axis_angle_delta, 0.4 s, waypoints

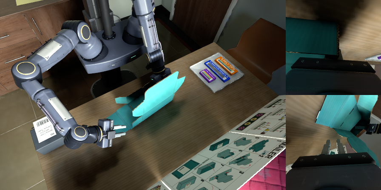R 580 -231 85, 5 77 -63, -68 49 55, 21. L 478 97 26, 57 6 -82, -11 99 0, 9. Base. Camera 865 -319 847, -44 30 -85, 53 85 2

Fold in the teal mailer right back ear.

right position: 0.8 2.6 -4.5; rotation: 0.08 0.68 -0.72 37.3; gripper: 0.0
left position: 0.0 0.0 -0.2; rotation: 0.22 -0.90 0.38 0.4; gripper: 0.4
base: 0.0 0.0 0.0
